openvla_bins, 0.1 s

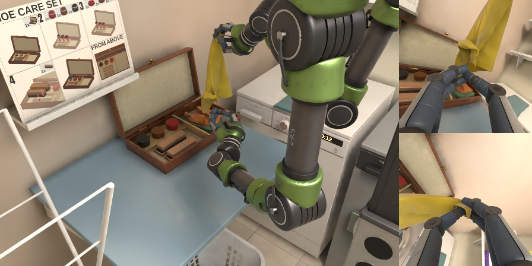R 64 -308 1223, -51 -30 80, -3 -93 -37, 0, tips 0 -3 143, 12 1 147, -12 1 146. L 61 -68 1307, -33 -62 71, 90 -42 5, 0, tips 0 3 144, 12 -3 146, -12 -4 146. Base. Camera 1815, -1 -81 -59

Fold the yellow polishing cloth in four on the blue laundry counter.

128 128 128 128 128 128 0 128 128 128 128 128 128 128 128 128 128 128 128 128 128 128 1 128 128 128 128 128 128 128 129 128 128 128 128
